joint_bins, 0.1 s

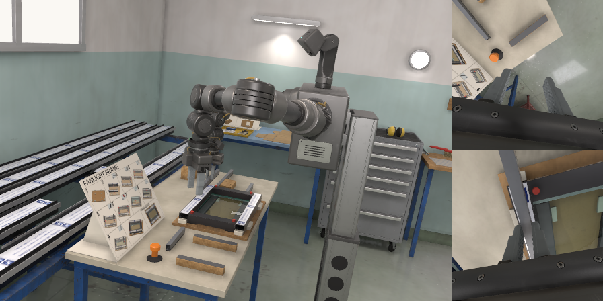R joints 85 31 -112 96 -66 -6 66, 511 -247 937, 0 0 -100, -100 4 0, 15. L joints 125 66 -126 124 -80 9 5, 396 442 1125, 0 0 -100, -65 76 0, 54. Torso joints 874. Base. Camera 64 1695 1593, 19 -95 -25, -97 -22 11

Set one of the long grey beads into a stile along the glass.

127 121 130 129 126 126 135 0 128 128 128 128 128 128 127 126 128 128 128 128
